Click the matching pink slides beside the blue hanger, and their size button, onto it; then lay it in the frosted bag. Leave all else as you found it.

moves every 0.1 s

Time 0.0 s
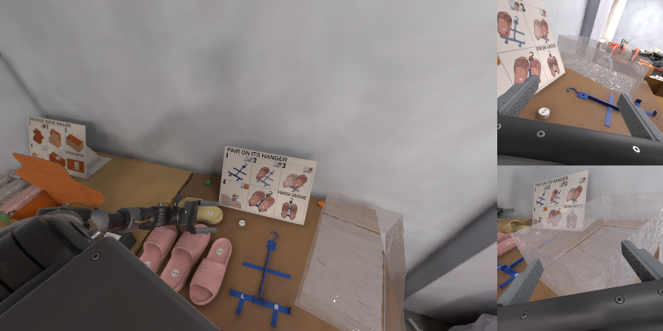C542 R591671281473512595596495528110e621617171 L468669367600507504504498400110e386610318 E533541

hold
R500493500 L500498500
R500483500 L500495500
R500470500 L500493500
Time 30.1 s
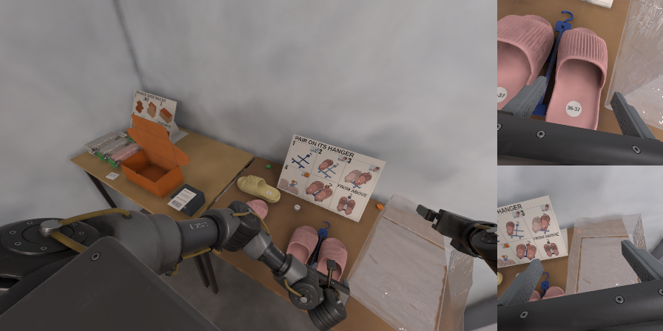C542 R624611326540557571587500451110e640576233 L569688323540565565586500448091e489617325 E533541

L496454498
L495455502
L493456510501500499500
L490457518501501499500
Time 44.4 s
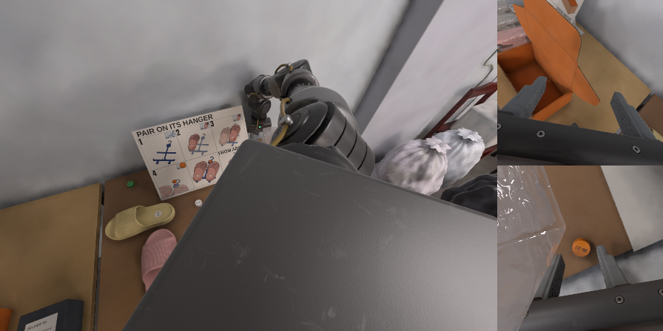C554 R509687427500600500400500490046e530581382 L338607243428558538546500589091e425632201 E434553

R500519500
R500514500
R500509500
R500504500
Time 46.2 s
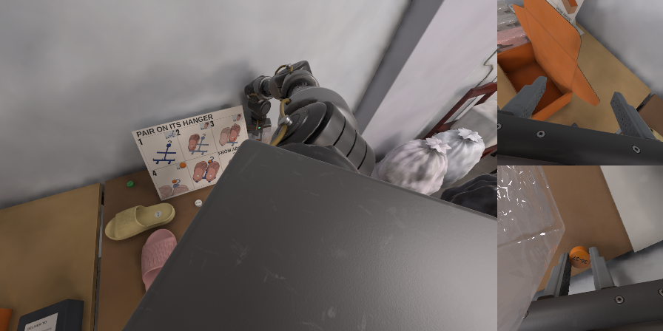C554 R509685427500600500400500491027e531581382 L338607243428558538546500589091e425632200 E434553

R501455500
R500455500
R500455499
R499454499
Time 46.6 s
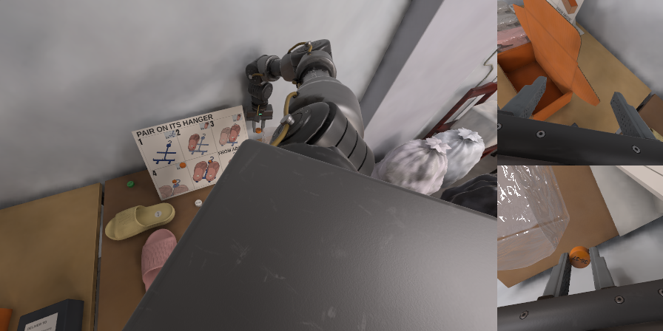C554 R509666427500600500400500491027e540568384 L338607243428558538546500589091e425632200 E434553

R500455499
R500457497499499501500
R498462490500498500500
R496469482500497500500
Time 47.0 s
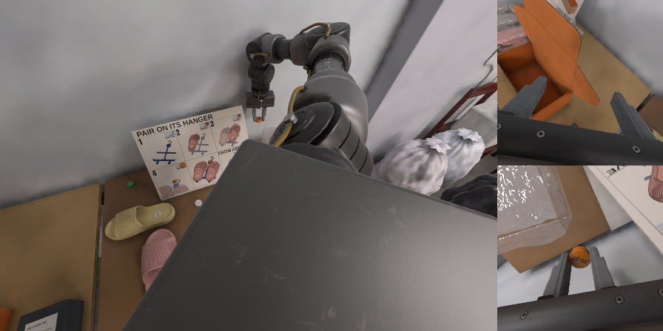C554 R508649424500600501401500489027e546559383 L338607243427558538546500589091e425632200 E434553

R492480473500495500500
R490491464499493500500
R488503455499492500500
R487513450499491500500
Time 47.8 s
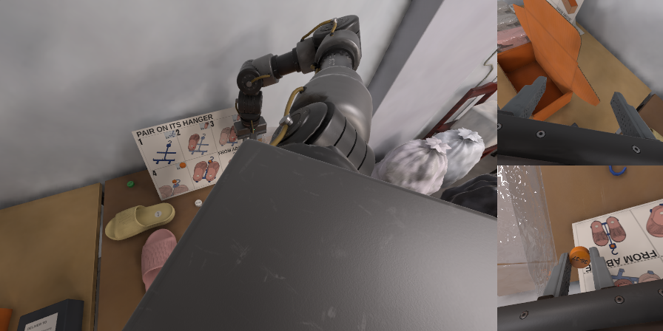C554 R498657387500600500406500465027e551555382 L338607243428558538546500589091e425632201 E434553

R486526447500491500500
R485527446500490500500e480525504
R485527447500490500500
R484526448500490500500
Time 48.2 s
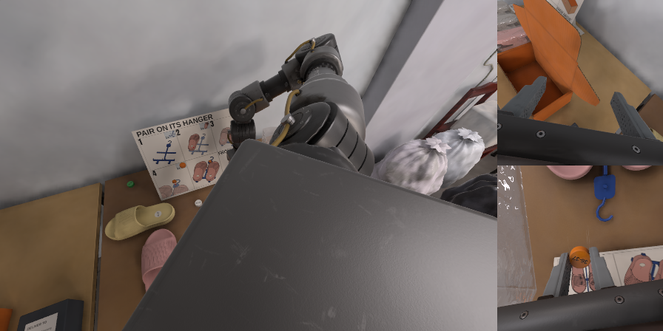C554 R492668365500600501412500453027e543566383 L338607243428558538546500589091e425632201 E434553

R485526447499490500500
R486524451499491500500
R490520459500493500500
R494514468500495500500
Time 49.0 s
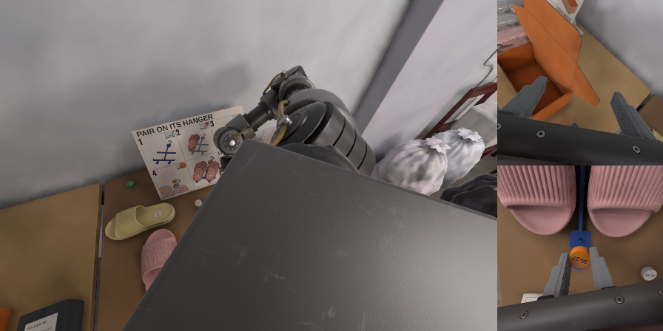C554 R487678343500600500419500441027e529584381 L338607243428558538546500589091e425632201 E434553

R500506500
R500513500
R500518501
R500519501
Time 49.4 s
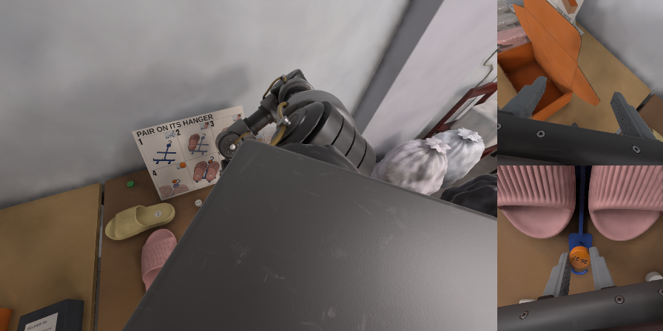C554 R487684343500600500419500441027e529587380 L338607243428558538546500589091e425632201 E434553

R500518501
R500517500
R500515500
R500513500
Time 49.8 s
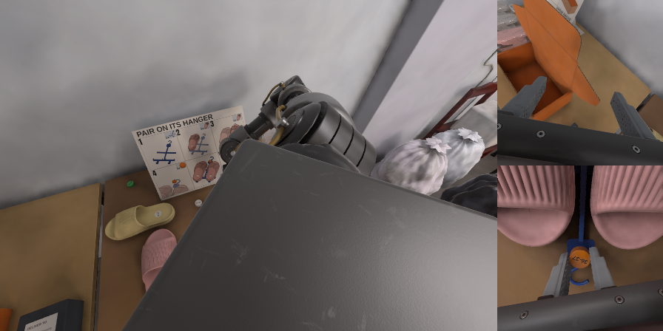C554 R487691343500600500419500441027e529590378 L338607243428558538546500589091e425632201 E434553

R499509500
R500506500
R500504500
hold
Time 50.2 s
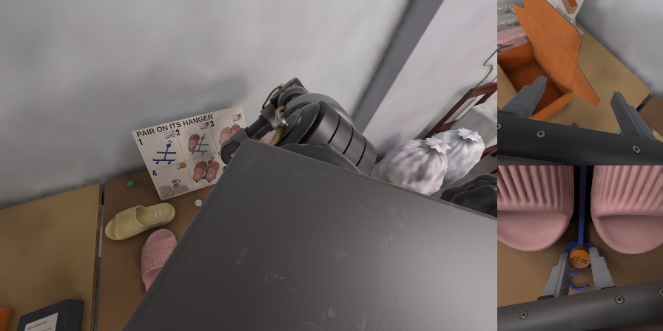C554 R487693344500600500419500441027e529592378 L338607243428558538546500589091e425632201 E434553

hold
hold
R500503500
R500505500
R500507500
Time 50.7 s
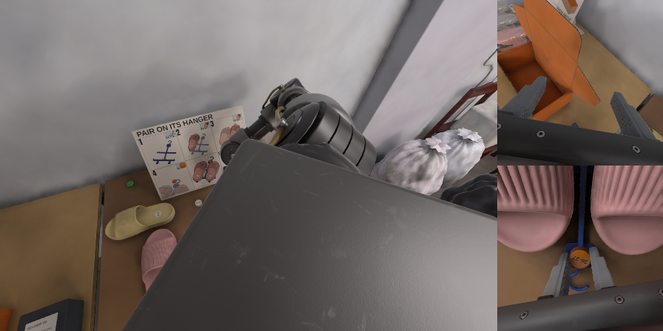C554 R487693344500600500419500441027e529592378 L338607244428558538546500589091e425632201 E434553

R500508500
hold
hold
R500505500
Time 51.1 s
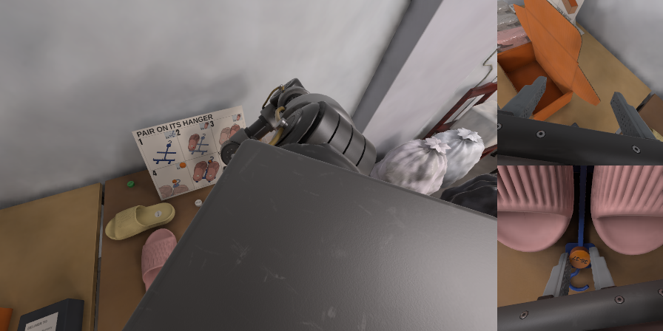C554 R487693344500600500419500441027e529592378 L338607244428557538546500589091e425632201 E434553

R500501500
R500497500
R500494500
R500494500
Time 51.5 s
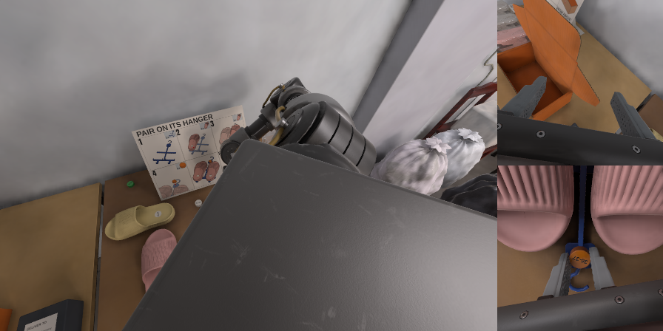C554 R487692343500600500419500441027e529591378 L338607243428558538546500589091e425631200 E434553

hold
hold
hold
R500501500
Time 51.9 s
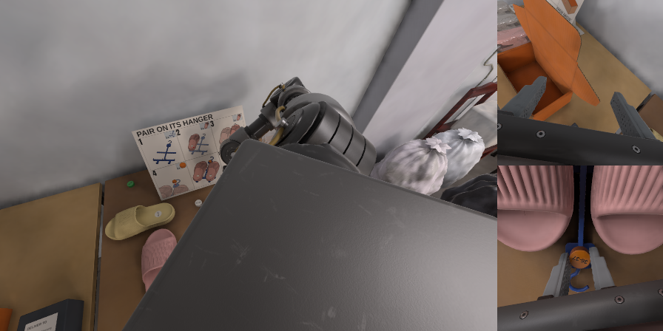C554 R487692344500600500419500441027e529591378 L338607243428558538546500589091e425631201 E434553

R500502499
R500503499
R500504499500500500513
hold
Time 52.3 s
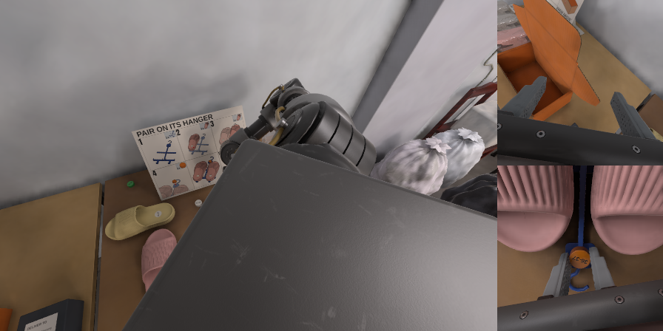C554 R487693343500600500419500441027e529592378 L338607243428558538546500589091e425632201 E434553

hold
hold
hold
hold
R499490500500499500500 L500496500
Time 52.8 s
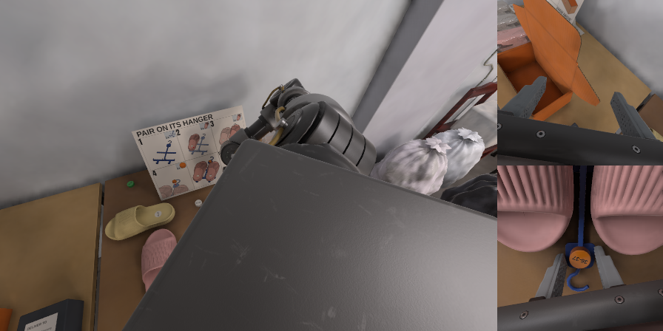C554 R487693343500600500419500441040e529592377 L338607243428558538546500589091e425632201 E434553

R497479500500497500540 L500491500
R487472499501488501540 L500488500
R477470497502478501540 L501489500
R468473495503470501540e469498503
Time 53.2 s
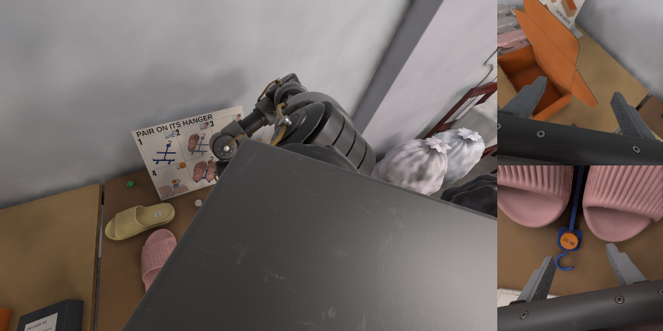C554 R480681343498600502434500425079e525589379 L338603243427557538546500589091e424630205 E434553

R463477493504465501532e461499501 L499498499
R460483489505462501500e452496501
R459487486505460501500e444489499
R460490484505459500500e437483496
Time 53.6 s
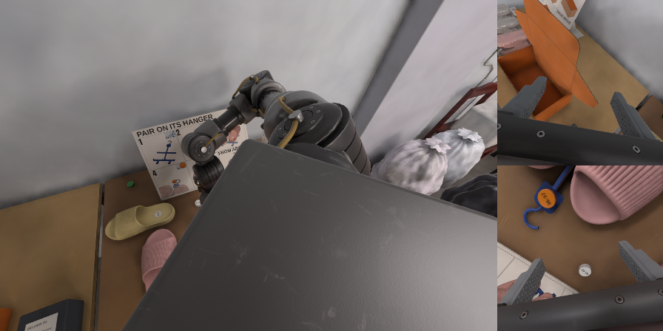C554 R464675338494600506483505402103e506587379 L338603243428558538546500589091e424630205 E434553

R462491482506460500500e436480492
R463491480507460500500e436480487
R465491477507460499500e440483482
R468492475507460498500e442483477
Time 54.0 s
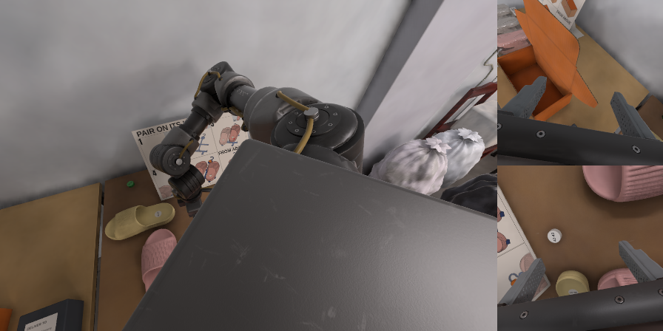C554 R449671329490599511541514410103e481579374 L338603243428558538546500589091e424629205 E434553

R470492474507461498500e446484473
R472492474508461498500e448482470
R475492473508461497500e453485468
R477492473509461497500e458489467
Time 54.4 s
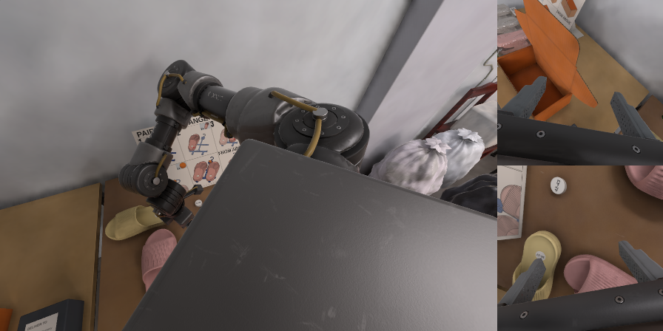C554 R438668318486598515583520448103e459572363 L338603243428558538546500589091e424629205 E434553

R479492473509460496500e459484464
R481491474510461496500e461481463
R483491475510461496500e467485462
R485492476511461495500
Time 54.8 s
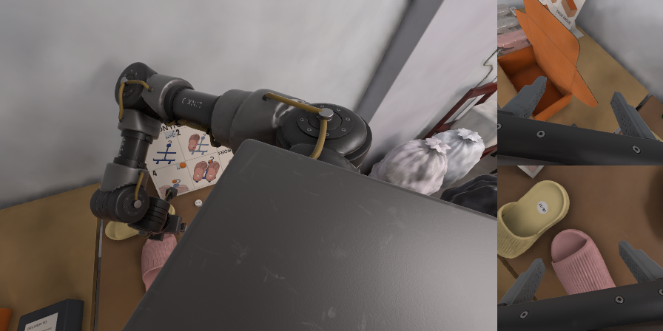C554 R430665308481596520598518504103e444566348 L338603243428558538546500589091e424629205 E434553

R486492477511461494500e475489464
R487492478511462494500e475481460
R488492479511463494500e477479461
R491493483509470495500
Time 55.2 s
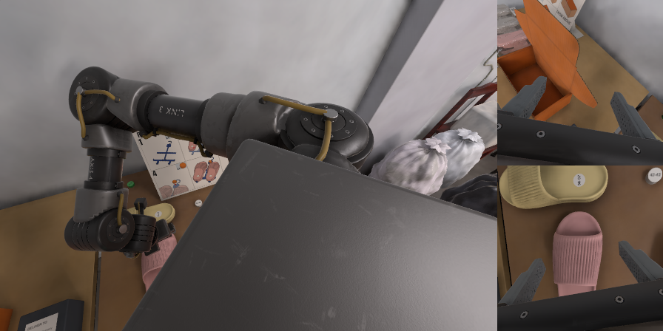C554 R425662299478595524582505557103e434559332 L338603243428558538546500589091e424629205 E434553

R494495488507477496500
R497497495504487498500
hold
hold
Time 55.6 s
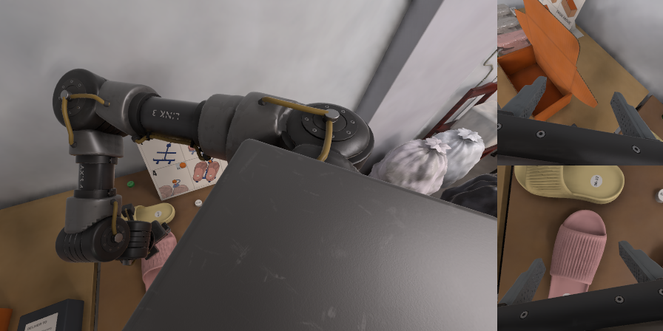C554 R423660297476594525572500569103e431558326 L338603243428558538546500589091e424629205 E434553

hold
R500500499
hold
hold
R500500499
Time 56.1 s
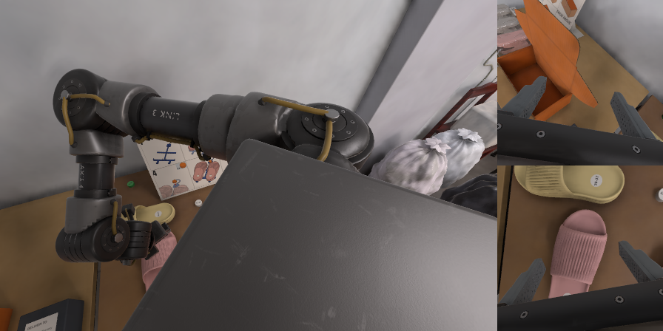C554 R423661297476594525572500569103e431558326 L338603243428558538546500589091e424629205 E434553

hold
hold
hold
B497500496
B489500484
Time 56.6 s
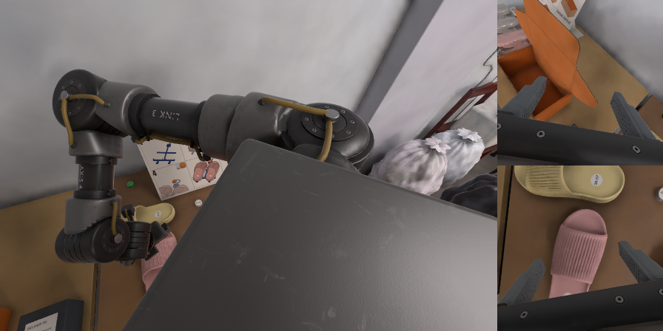C554 R424661296477594525573500569103e432558326 L338603243428558538546500589091e424629205 E434553

B478501468
R504498501 L505497501 B468501452
R506498501 L507496502 B459502441
L505497501 B454503432
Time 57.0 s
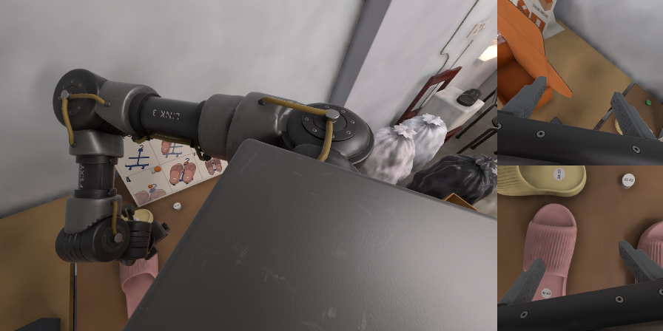C554 R424661297477594525573500569103e432558326 L339603244428558538546500589091e424629205 E434553

B452503429
B454503435
R499500499 B459502443
B467502453
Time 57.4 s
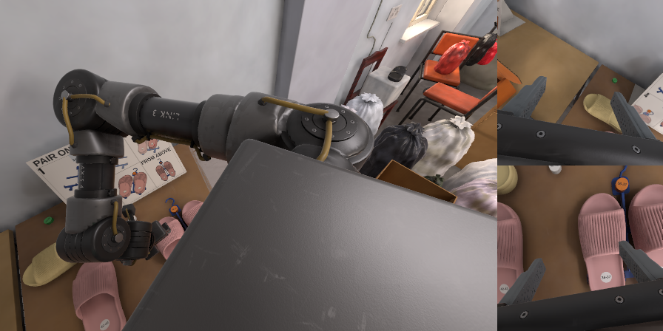C554 R423660297476594525572500569103e431558326 L338603244427558538546500589091e423629204 E434553

B478501468
R497501500 L496502500 B489500485
R496501499 L496502498
L495503498
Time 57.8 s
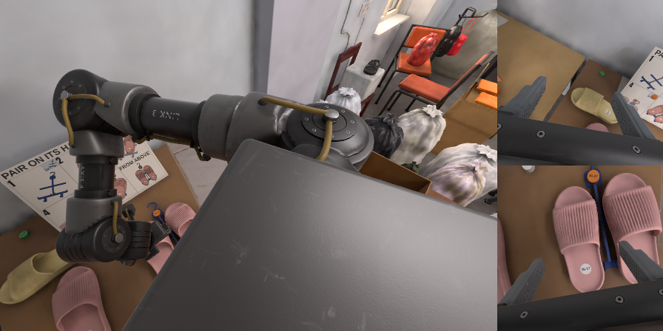C554 R423660296476594525572500569103e430558326 L338602243427557538546500589091e423629205 E434553

hold
hold
hold
R501511500
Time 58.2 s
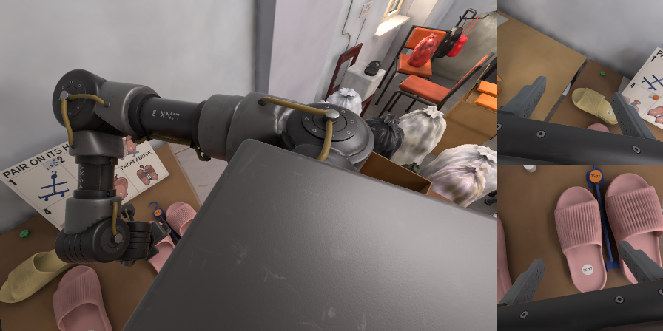C554 R423660296476594525573500569103e431558326 L338603243427558538546500589091e424629205 E434553

R499524500500501500500
R498534501
R498536503
R499536503
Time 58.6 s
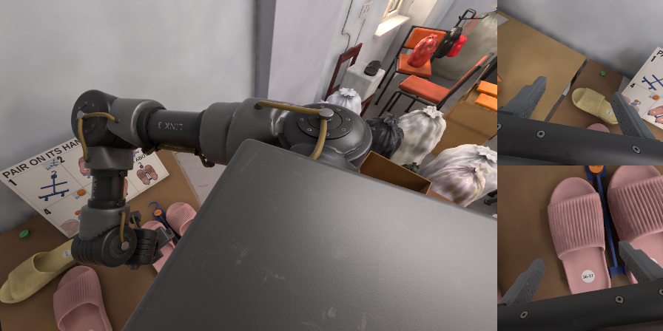C554 R423673297477594525573500568103e433568326 L339603243428558538546500589091e424629205 E434553

R499532503e511533507
R499528502e512531508
R499525502e512527507
R498520501e511522505
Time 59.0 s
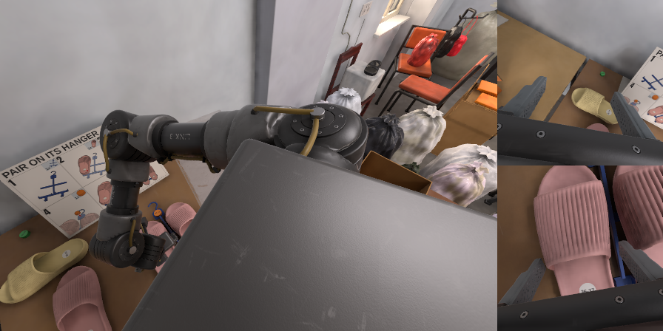C554 R422685298477594525573500568103e437581328 L338603243428558538546500589091e424629205 E434553

R499514502e509517505
R499507500 L500500499
hold
hold
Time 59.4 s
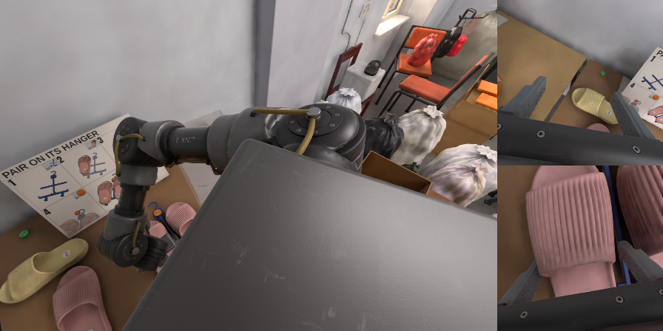C554 R422689298477594525573500568103e439585329 L338603243428558538546500589091e424629205 E434553

R500499500500500500467 L500500500
hold
hold
hold
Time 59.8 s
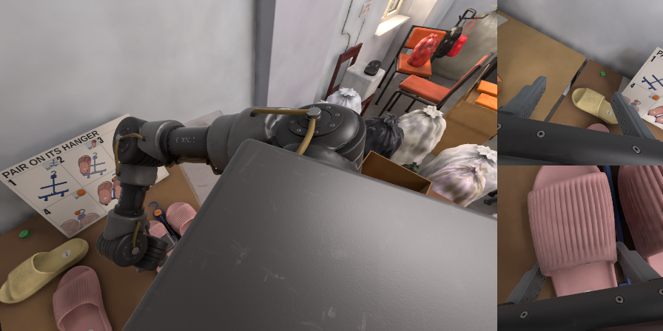C554 R422689298477594525573500568091e439585329 L338603243428558538546500589091e424629205 E434553

hold
hold
R501490500
R501479500
R500466500
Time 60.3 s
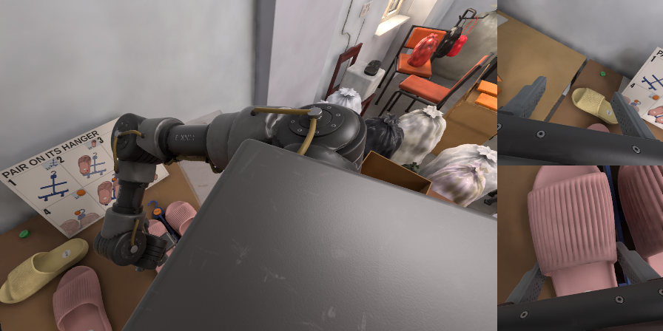C554 R422685298476594525573500568091e439582330 L338603243428558538546500589091e424629205 E434553

R500458500e490468501
R500453500e486456496
R500452500e486451493
R500453500e487447491
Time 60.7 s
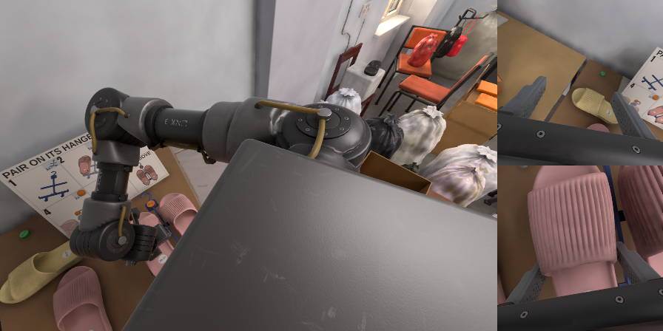C554 R422667298476594524573501568091e434567330 L338603243428558538546500589091e424629205 E434553

R501454502e492448492
R505459509501501500500e496453499
R508464517e503455506
R512472527500502500500e510463518
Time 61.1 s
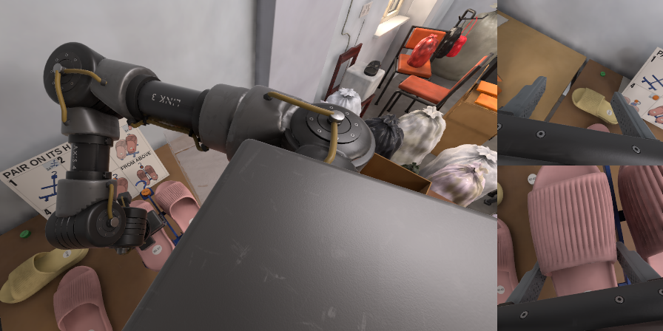C554 R424650302476594525574501567091e433547330 L338603243428558538546500589091e424630205 E434553

R515479536500503499500e518473532
R515487547500504499500
R514493555501505499500
R512496559501505500500
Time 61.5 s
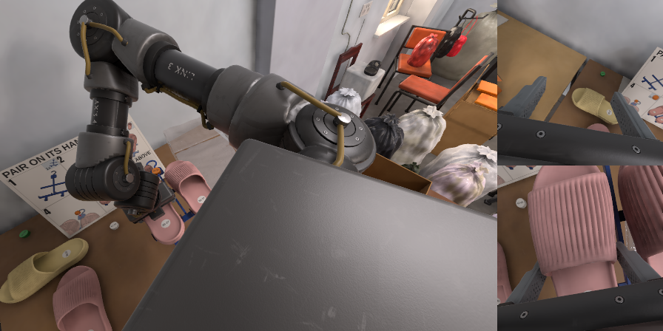C554 R430644319478594526577501563091e443539348 L338603243428558538546500589091e424629205 E434553

R510496560501505500500
R512496559501505500500
R516496557501504499500e561510551
R524497555500504500500e567512547
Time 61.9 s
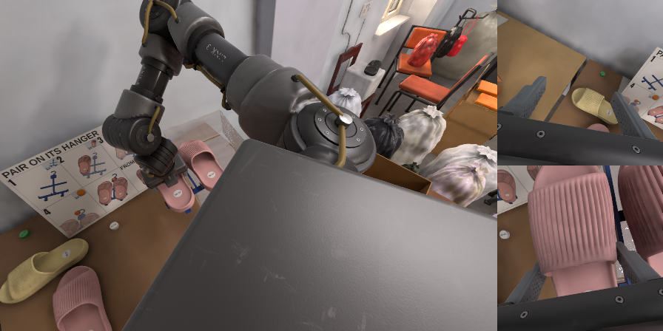C554 R434642344480594528581500559091e466540370 L338603243428558538546500589091e424629205 E434553

R533497553500505500500e568509539
R539497548501505500500e571511532
R541496543501505500500e570511525
R537497533501504500500e559505516
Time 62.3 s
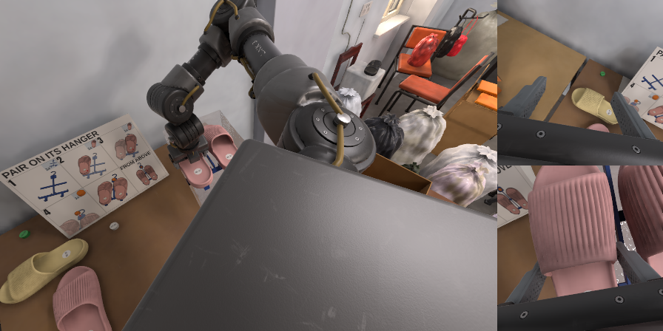C554 R449642364482594529585500553091e496545384 L338603243428558538546500589091e424629205 E434553

R528497522501504500500
R515498511
hold
R499499500
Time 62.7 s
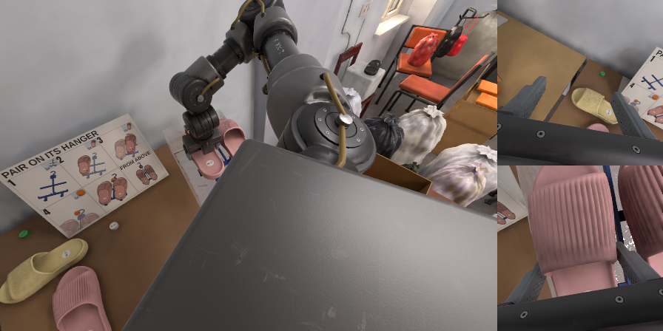C554 R457641370482594530586501550091e507545386 L338602243428558538546500589091e424629205 E434553

hold
R501499500
hold
R501505500
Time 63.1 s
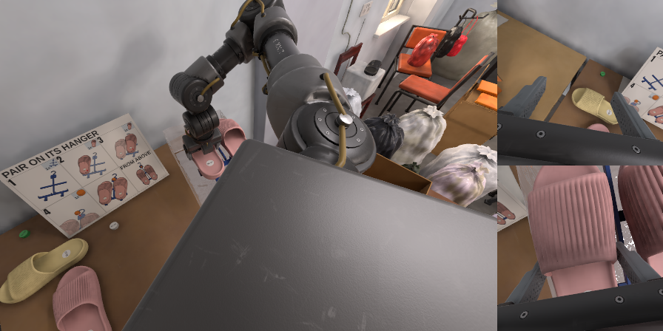C554 R457641371482594530586500550091e507545386 L338603243428558538546500589091e424629205 E434553

R500515499
R500528499500500499500e499523500 Le500499500
R500537499e498530500
R501544500e496528498 Le500500498
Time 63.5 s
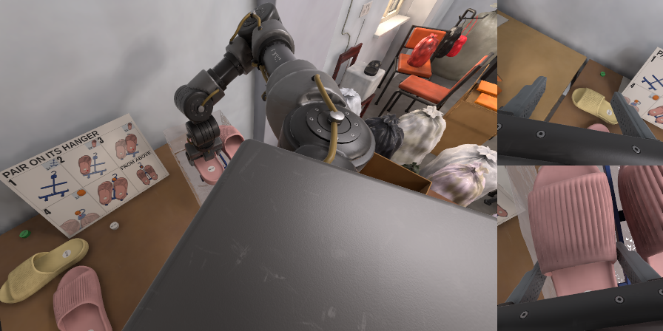C554 R457652370483594529586500550091e506554387 L338603243428558538546500589091e424629205 E434553

R502546500e492526497
R502545499e493527497
R501543499
R501541499e497529495
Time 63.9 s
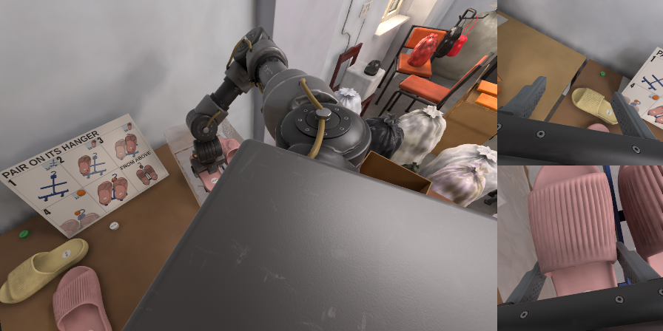C554 R457671370483594529586500550091e503565385 L338603243428558538546500589091e424629205 E434553

R501536499e499527495
R501531499e498522495
R500526499e495517495
R500519499e495512496
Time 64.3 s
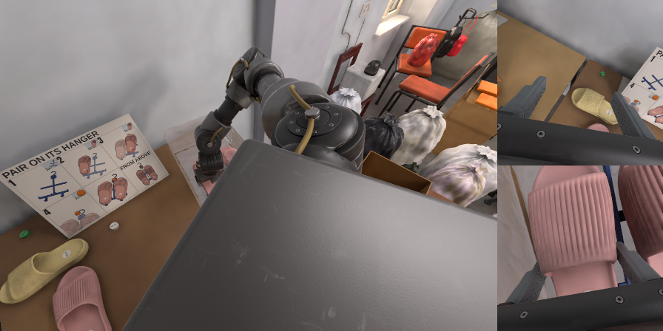C554 R457685370483594529586500550091e502574383 L338603243428558538546500589091e424629205 E434553

R501513499501499500512e496508497
R501508500500499500500
R500504500
hold
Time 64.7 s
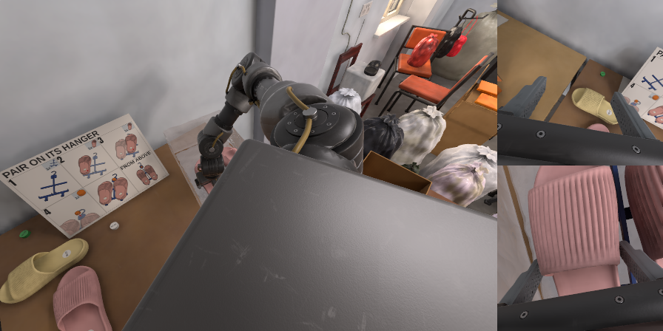C554 R458689370483594529586500551103e502577382 L338603243428558538546500589091e424629205 E434553

hold
L500500499
hold
hold
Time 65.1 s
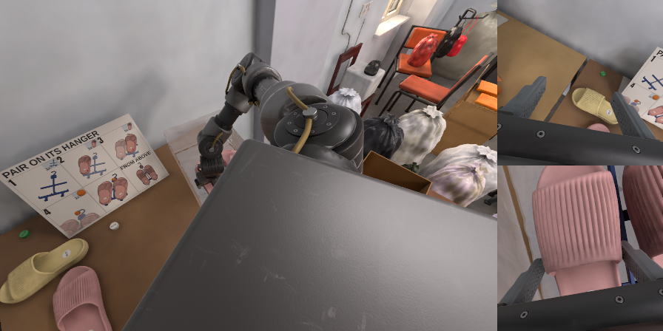C554 R457689370482594529586500551103e501577382 L338603243428558538546500589091e424629205 E434553

R500498499
R500491499
R500482500
R500469500
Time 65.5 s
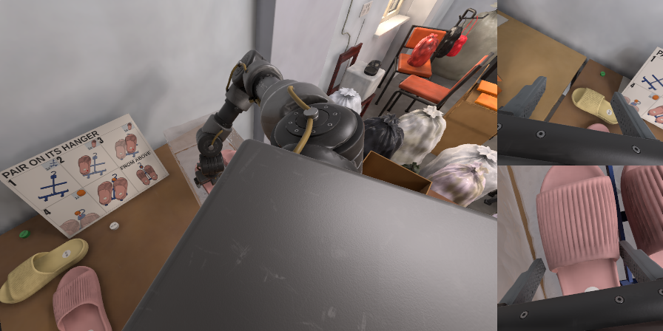C554 R457685370482594529586500551103e502574383 L338603243428558538546500589091e424629205 E434553

R500458500
R501449500
R501445501e507468505 L500500501
R501442501e506466504
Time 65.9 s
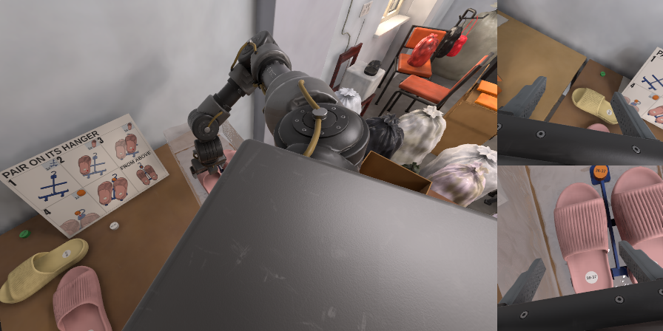C554 R457665370482594529586501551103e507563386 L338603243428558538546500589091e424629205 E434553

R500441500e505466503 L500500500
R500441500500501499500
R500442500500501499507
R500451501e502469500
